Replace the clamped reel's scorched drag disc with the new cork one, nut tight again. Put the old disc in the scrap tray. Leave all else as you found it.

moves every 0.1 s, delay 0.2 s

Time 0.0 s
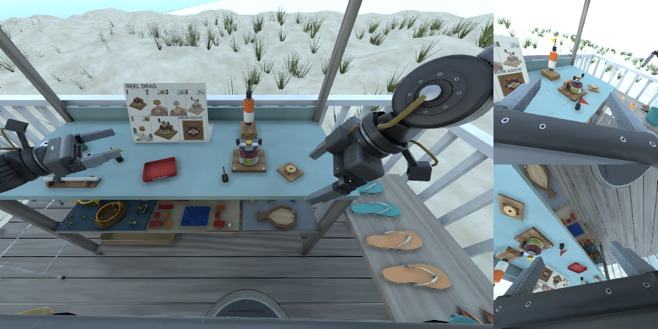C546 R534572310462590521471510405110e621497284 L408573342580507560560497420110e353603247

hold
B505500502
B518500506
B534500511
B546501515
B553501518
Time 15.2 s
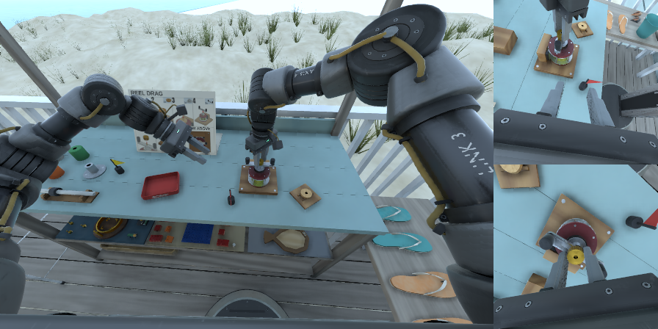C546 R512616364501600500433500426027e553521323 L465597351571570497495500400040e376565311

R500500500500441500500e501500500
R500500500500441500500e499500500
R500500500500441500500e499499499
R501500500500443500500
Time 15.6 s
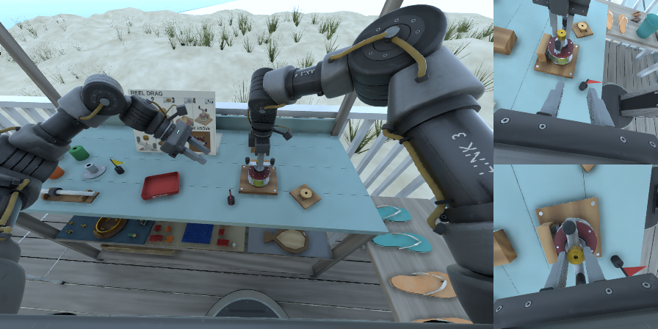C546 R511616364500600500509500400027e554521323 L465597351571570496495500400040e376565311

R501500500500453500500
R501500500500465500500
R501500500500480500500
hold
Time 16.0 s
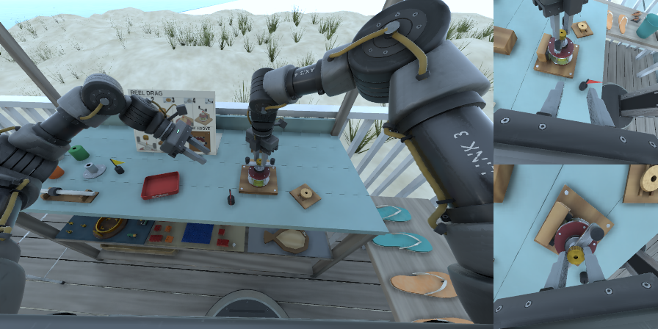C546 R512616364500600500575500434027e553519322 L465597351571570496495500400040e376565311

hold
hold
R500500500500500500510
R500500500500500500509
hold
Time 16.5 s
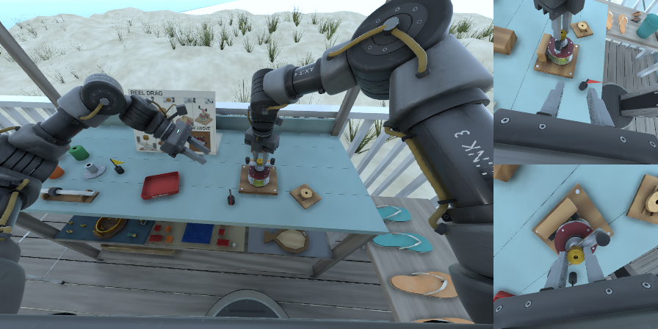C546 R512616364500600500586500448027e552518321 L465597351571570496495500400040e376565311

hold
R500500500500513500500
R500500500500534500500
R500500500500551500500
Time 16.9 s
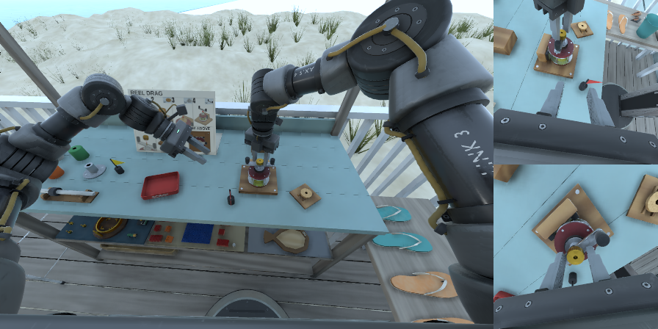C546 R512616364500600500585500448036e552518322 L465597351571570496495500400040e376565311

R500500500500558500500
R500500500500559500500
R500500500500560500500
R500500500500559500500
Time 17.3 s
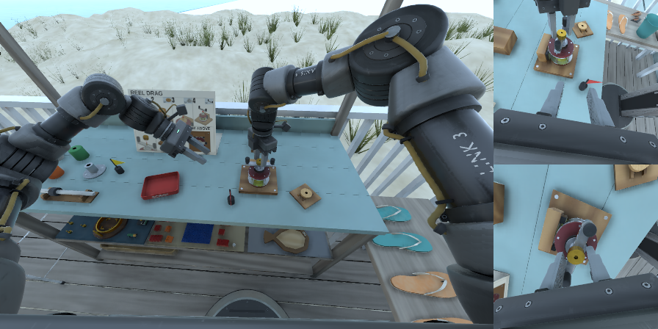C546 R511616364500600500542500409036e554521323 L465597351571570496495500400040e376565311

R500500500500559500500
R500500500500559500500
R501500500500559500500e502508503
R500500500500559500500e499500500
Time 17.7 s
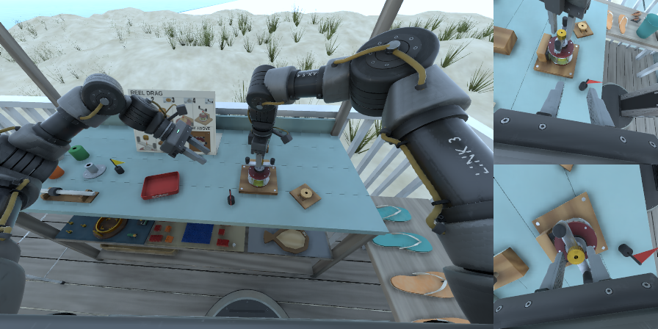C546 R511615364500600500453500412036e557529326 L465597351571570496495500400040e376565311

R500500499500559500500e498498500
R500500499500559500500e500499500
R500500500500559500500e499499500
R500500500500559500500
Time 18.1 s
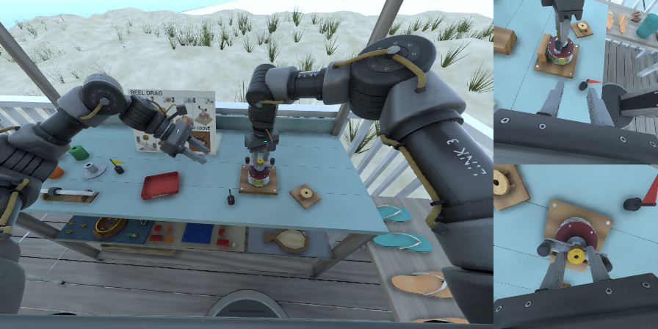C546 R512616364500600500403500474036e558529326 L465597351571570496495500400040e376565311

R500500500500559500500e500500500
R500500500500559500500e498499500
R500500500500559499500e498499499
R500500499499559500500e499500500
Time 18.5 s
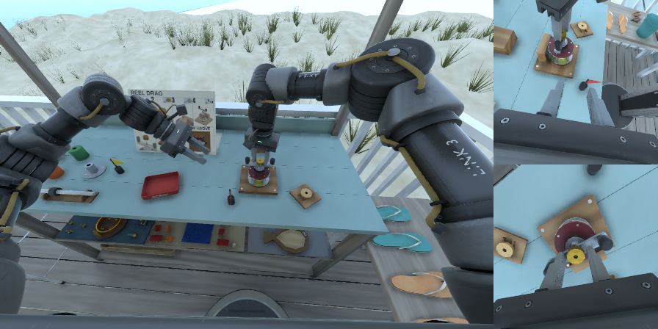C546 R512616364500600500415500553036e558529326 L465597351571570496495500400040e376565310

R500500500500558500500e500500500
R501500500500559500500e500499500
R500500500500559500500e499499500
R500500500500559500500e500500500
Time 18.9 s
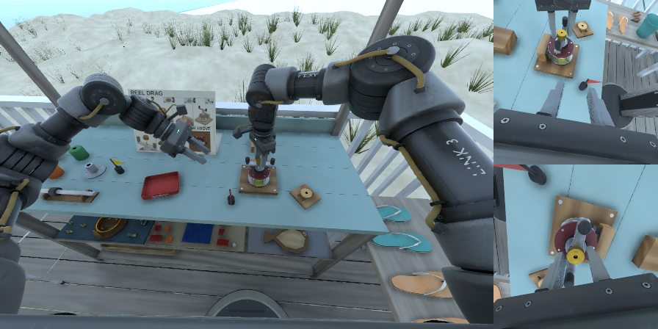C546 R512616364500600500480500598036e557529326 L465597351571570496495500400040e376565311

R500500500500559500500e500500500
R500500500500559500500e500500500
R500499500500559500500e500500500
R500500500500553500500e500500500
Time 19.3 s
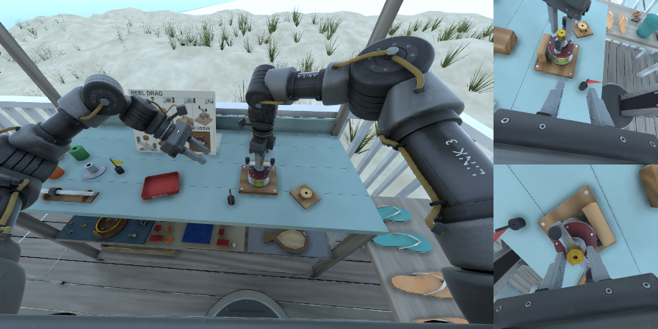C546 R512616364500600500558500582036e557529326 L465597351571570496495500400040e376565311

R500500499500542500500
R500500500500528500500
hold
hold
